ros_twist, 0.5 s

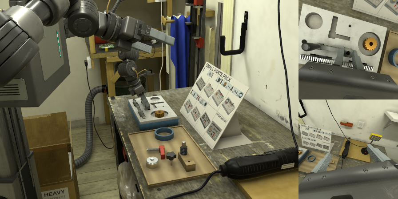R 515 -237 534, 82 37 -43, 53 -78 34, 110. L 420 435 84, 40 11 -91, 30 -95 2, 25. Camera 549 -1079 722, -7 92 -38, 100 6 -4

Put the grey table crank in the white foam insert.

right_twist: {linear: {x: 0.000, y: 0.000, z: 0.000}, angular: {x: 0.00, y: 0.00, z: 0.00}}
right_gripper: {position: 0.110}
left_twist: {linear: {x: 0.004, y: 0.000, z: -0.016}, angular: {x: 0.01, y: 0.09, z: 0.00}}
left_gripper: {position: 0.000}
